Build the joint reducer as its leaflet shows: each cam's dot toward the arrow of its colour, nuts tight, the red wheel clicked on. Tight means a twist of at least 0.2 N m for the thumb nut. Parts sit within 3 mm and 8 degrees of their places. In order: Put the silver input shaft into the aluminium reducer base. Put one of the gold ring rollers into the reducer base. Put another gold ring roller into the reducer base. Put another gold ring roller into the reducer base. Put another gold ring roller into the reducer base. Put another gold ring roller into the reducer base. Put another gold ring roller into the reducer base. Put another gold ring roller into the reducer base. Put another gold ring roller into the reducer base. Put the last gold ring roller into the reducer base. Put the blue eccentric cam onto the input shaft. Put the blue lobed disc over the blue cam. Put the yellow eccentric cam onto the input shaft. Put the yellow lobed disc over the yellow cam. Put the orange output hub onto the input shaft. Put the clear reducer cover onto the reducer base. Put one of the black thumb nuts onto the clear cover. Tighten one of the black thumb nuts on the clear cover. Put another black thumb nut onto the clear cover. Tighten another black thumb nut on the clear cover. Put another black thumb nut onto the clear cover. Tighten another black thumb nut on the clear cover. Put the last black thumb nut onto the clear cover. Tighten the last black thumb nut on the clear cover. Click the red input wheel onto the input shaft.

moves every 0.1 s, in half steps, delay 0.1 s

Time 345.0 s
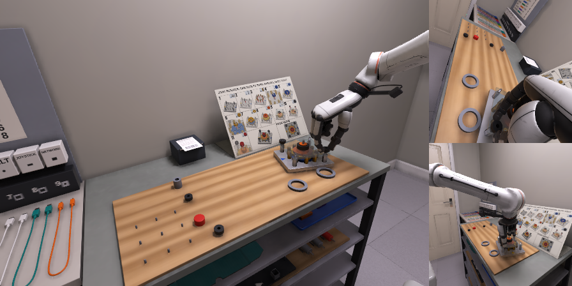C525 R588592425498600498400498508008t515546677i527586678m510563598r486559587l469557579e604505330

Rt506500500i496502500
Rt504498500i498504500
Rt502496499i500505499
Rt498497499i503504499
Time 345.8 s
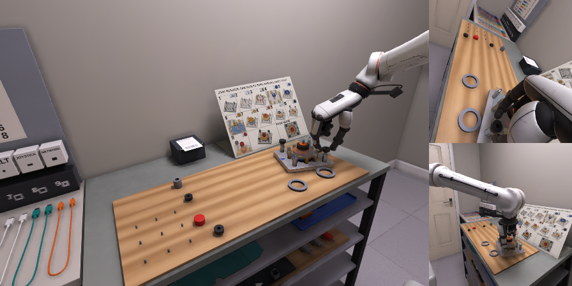C525 R588592425498600498400498508011t509544677i535589678m510563598r486559587l469557579e604505330

Rt500509499i501492499
Rt507510499i496490498
Rt508509499i495491498
Rt507505500i496495499
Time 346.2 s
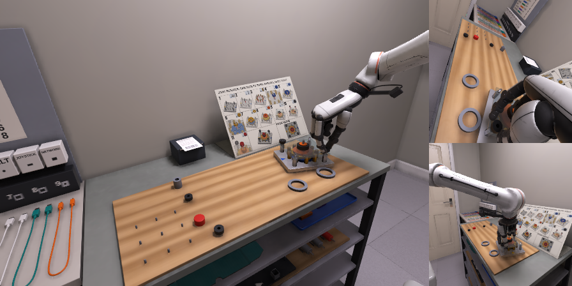C525 R589592425498600498400498508000t505553677i538580677m510563598r486559587l469557579e604505330

Rt508504500i496496499
Rt509504499i495497498
Rt511503499i494497498
Rt512504498i493497498
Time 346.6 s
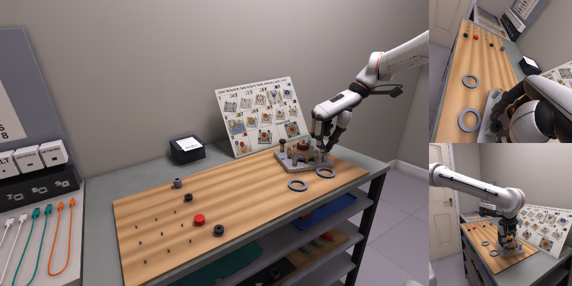C525 R588592425498600498400498508001t508551677i535582678m510563598r486559587l469557579e604505330

Rt512505498i492496498
Rt512506498i493494498
Rt511508498i494493498
Rt509509498
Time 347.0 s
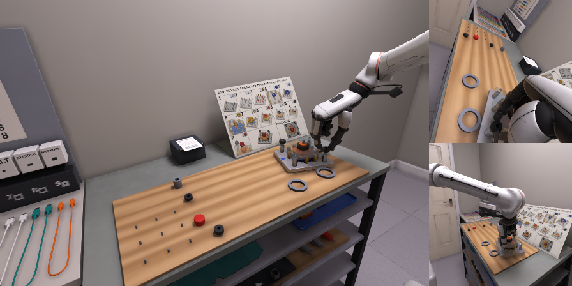C525 R588592425498600498400498508008t517546677i525587678m510563598r486559587l469557579e604505330

Rt504498500i498502500
Rt501496499i499505499
Rt499496499i501505499
Rt493498500i507502500
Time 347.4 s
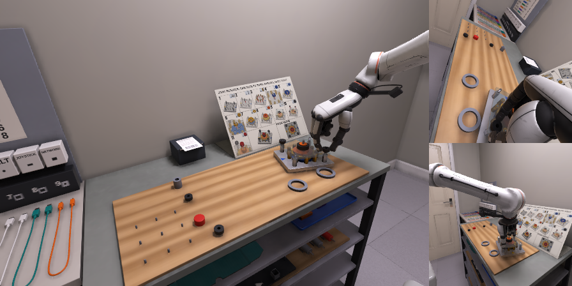C525 R588592425498600498400498508012t521543677i522590678m510563598r486559587l469557579e604505330

Rt486503500i513498500
Rt483508500i516493500
Rt488510500i512491500
Rt496509500i504491500
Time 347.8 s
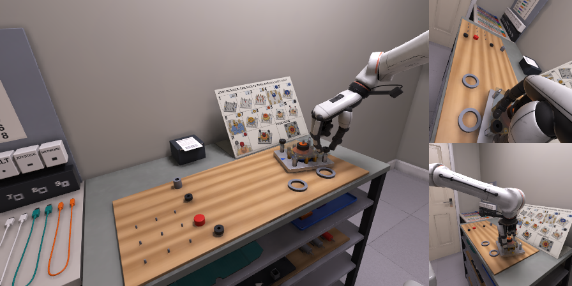C525 R588592425498600498400498508008t505546677i538588678m510563598r486559587l469557579e604505330

Rt504509500i497491499
Rt508509499i494491498
Rt508506499i495494498
Rt508504499i496495498
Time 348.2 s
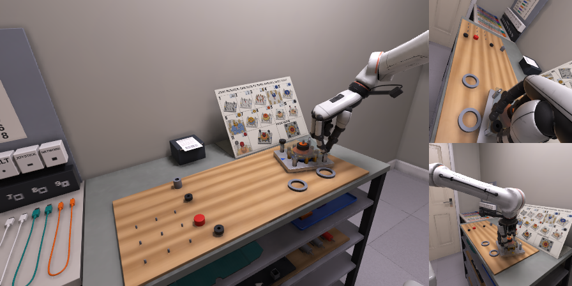C525 R589592425498600498400498508000t505553677i538581678m510563598r486559587l469557579e604505330

Rt509504499i496496498
Rt510504499i495496498
Rt511504499i493496498
Rt512504498i492496497
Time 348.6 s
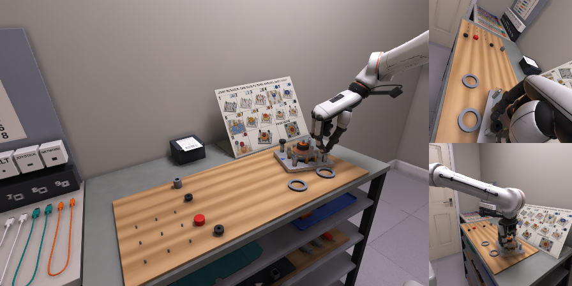C525 R588592425498600498400498508002t509550677i534584678m510563598r486559587l469557579e604505330

Rt512506498i492495497
Rt511507497i494494497
Rt509508498i496493498
Rt504499500i497501500
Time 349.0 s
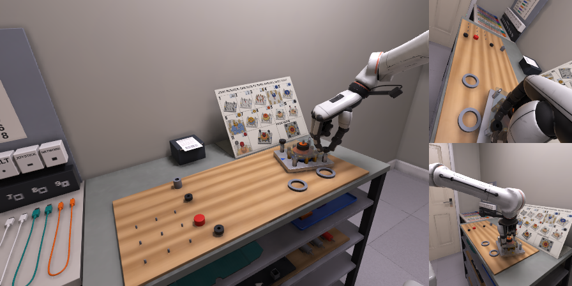C525 R588592425498600498400498508008t518546677i524587678m510563598r486559587l469557579e604505330

Rt503496500i499504500
Rt501496500i500505500
Rt496497500i504503500
R501500498t489501500i511500500
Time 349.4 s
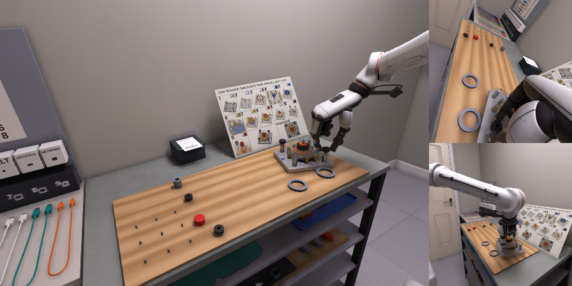C525 R588592425498600498400498508014t521542677i522591678m510563598r486559587l469557579e604505330

Rt484506500i516494500
Rt485509500i515492500
Rt492509500i507492500
Rt501509499i500491499
